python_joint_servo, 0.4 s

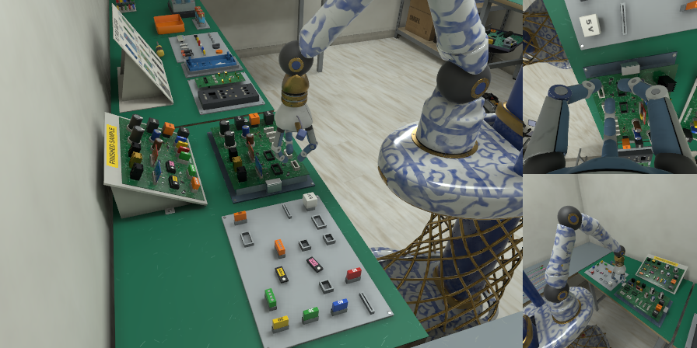R joints -13 23 -18 119 10 39 19, 453 -18 110, 1 -1 -100, 86 -51 1, 29, tips 0 -23 146, 19 11 146, -19 11 147. Torso joints 535. Base. Camera 632 792 697, -10 -78 -62, -99 14 -2
arm.servo_j([-0.226, 0.395, -0.312, 2.077, 0.179, 0.687, 0.331])
arm.gripper.move(0.029)
arm.move_thumb(0.000, -0.023, 0.146)
arm.move_index(0.019, 0.011, 0.146)
arm.move_middle(-0.019, 0.011, 0.147)
torso.move(0.535)
base.move(0.000, 0.000, 0.000)

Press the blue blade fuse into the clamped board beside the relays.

arm.servo_j([-0.489, 0.410, -0.324, 2.054, 0.205, 0.703, 0.806])
arm.move_middle(-0.019, 0.011, 0.146)
